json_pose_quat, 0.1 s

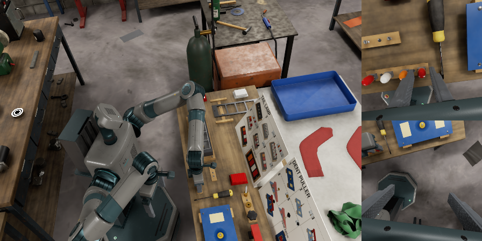R 417 -300 346, 0 0 -100, 0 -100 0, 128. L 513 -44 42, 0 0 -100, 38 -92 0, 37. Base. Camera 805 -856 1541, -25 62 -75, 96 26 -11
{"right": {"position": [0.417, -0.300, 0.346], "rotation": [0.000, -1.000, 0.000, 0.001], "gripper": 0.128}, "left": {"position": [0.513, -0.044, 0.042], "rotation": [0.000, -0.981, -0.194, -0.002], "gripper": 0.037}, "base": [0.000, 0.000, 0.000]}

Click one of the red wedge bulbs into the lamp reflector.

{"right": {"rotation": [0.000, -1.000, 0.000, 0.002]}, "left": {"position": [0.513, -0.043, 0.042], "gripper": 0.000}}
